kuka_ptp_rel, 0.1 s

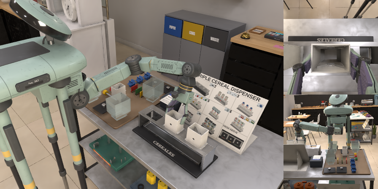R joints 9 104 79 80 57 102 86, 505 -438 177, -35 1 -94, 3 100 0, 75. Torso joints 611. Base. Camera -250 -961 892, 59 59 -54, 71 -71 0

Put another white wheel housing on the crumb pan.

GRIP(92.3)
